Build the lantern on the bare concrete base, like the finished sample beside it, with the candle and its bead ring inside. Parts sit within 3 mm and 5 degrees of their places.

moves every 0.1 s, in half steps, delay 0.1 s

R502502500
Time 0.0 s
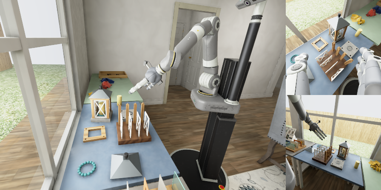C522 R499572465439571535551500586152t500408676i530590678m500590678r470590678e611474496

B500500502
B500500509
B500500518
B500500527
R506500496 B500500535
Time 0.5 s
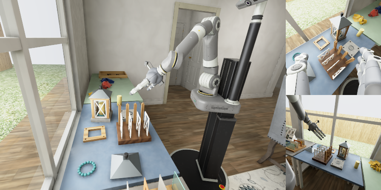C522 R501572459438572533547500588152t500408676i530590678m500590678r470590678e611474495

B500500542
B500500549
B500500556
B500500563
R505500497 B500500568
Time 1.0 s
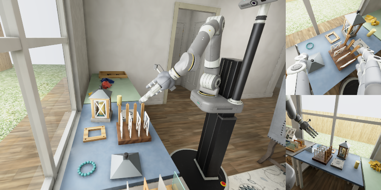C522 R513572432433572521530500595152t500408676i530590678m500590678r470590678e614474488

B500500572
B500500575
B500500578
B500500580
B500501581
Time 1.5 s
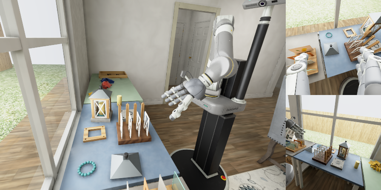C522 R541572395430572501502500600152t500408676i530590678m500590678r470590678e621474479

B500501580
B500501579
B498501581
B498500578
B499501572
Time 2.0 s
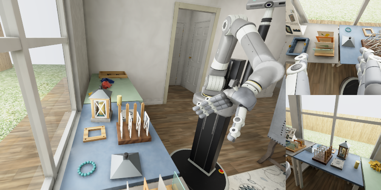C522 R580572367433572480472500596152t500408676i530590678m500590678r470590678e631474471

B500501566
B501501560
B501501553
B501501545
R499502503 B500501538
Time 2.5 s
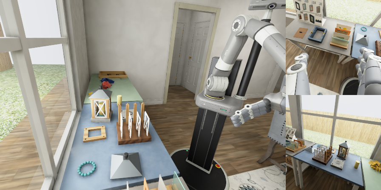C522 R615572355439571465450500587152t500408676i530590678m500590678r470590678e642474467

B500501530
B500501522
R485512485 B501501513
R497498499
R503494505 B507501501
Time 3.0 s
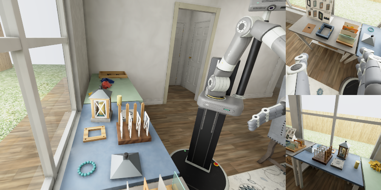C522 R628573351443572460443500582152t500408676i530590678m500590678r470590678e645475463

B519501501
B534500497
B546500491
B556499490
B559499491
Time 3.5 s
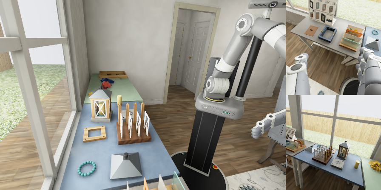C522 R619573335444572459442501581152t500408676i530590678m500590678r470590678e639474452

B557499495
B553499497
R496500506 B546499497
B535499498
B521499499
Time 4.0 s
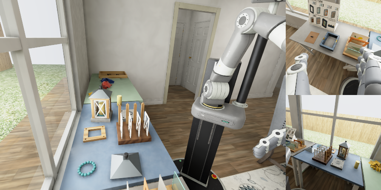C522 R604573312443572460442500582152t500408676i530590678m500590678r470590678e623474429

B508499498
B501499493
B499499483
B500499471
R498502501 B500499459
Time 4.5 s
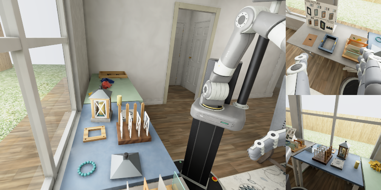C522 R597572311441571462446500584152t500408676i530590678m500590678r470590678e619474424

R497502502 B500499448
B500499439
B500499432
B500499428
R503500503 B500499426
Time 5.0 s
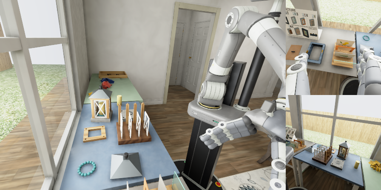C522 R561572321434571476466500594152t500408676i530590678m500590678r470590678e610474427

B500499426
B500499428
B500499432
B500499439
B500499448
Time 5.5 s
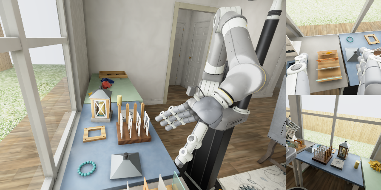C522 R524572344430572495493500600152t500408676i530590678m500590678r470590678e600474433

B500499458
R501502498 B499499469
R497504496 B499498481
hold
R498504495
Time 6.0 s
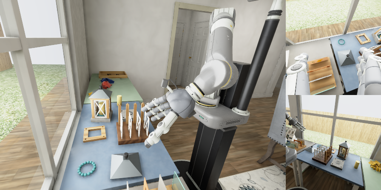C522 R510572358430571504506501600152t500408676i530590678m500590678r470590678e593474436

hold
hold
hold
hold
hold
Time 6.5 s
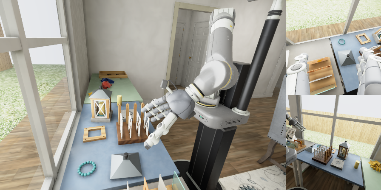C522 R510572357430572504505500600152t500408676i530590678m500590678r470590678e593474435

B500500500
R502500501
R496498498
R491496496499496502500
R484494492498494504500
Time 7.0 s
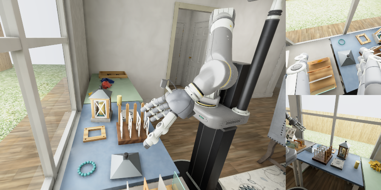C522 R509572357430571503505500600152t500408676i530590678m500590678r470590678e593474435

R476488489497492505500
R469486486499490506500
R462482482498488508500
R454476481498486510500
R449472481498484510500
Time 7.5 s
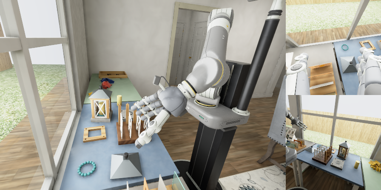C522 R500568353426567496496502600152t500408676i530590678m500590678r470590678e591475435

R443468480499482513500
R436464481500480513500
R434460481501478516500
R431454482502474519500
R431452483506472520500
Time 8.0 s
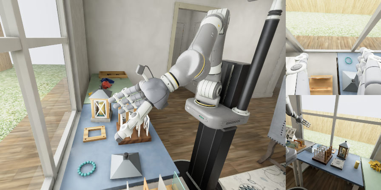C522 R482557347421558482477499597152t500408676i530590678m500590678r470590678e588475435

R429450487508472521500
R427446491510472522500
R427446495513470524500
R430446499517468525500
R432448504519466526500e477508498
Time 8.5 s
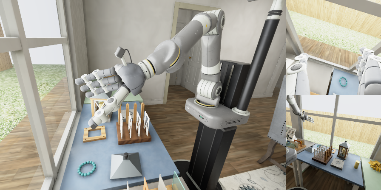C522 R462543343418545465453481586152t500408676i530590678m500590678r470590678e582477437

R438452506522466528500
R446456508525464527500
R448462511529464527500
R454470514532464526500
R462476511535464525500
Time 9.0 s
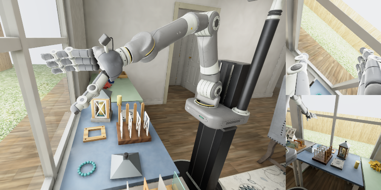C522 R445531345422536448437449558152t500408676i530590678m500590678r470590678e577478439

R472482509538462527500
R480494506541462526500
R481504507540462523500
R489512506543460522500
R492520507544460520500
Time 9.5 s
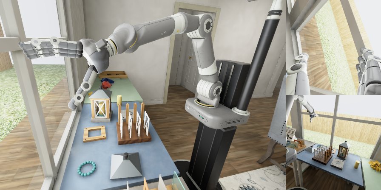C522 R438529347435542437440420509152t500408676i530590678m500590678r470590678e570481440

R495524511544462518500
R498528514544462518500
R500532520543464516500
R499534526542466513500
R496536531542468513500
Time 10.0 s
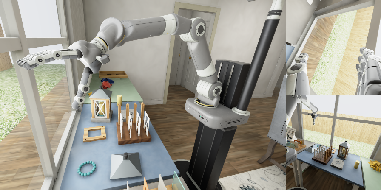C522 R437537350450560437461420454152t500408676i530590678m500590678r470590678e562486439

R494534537541468510500
R496534542541470508500
R495532548539474507500
R494528550537476506500
R494524550535478505500
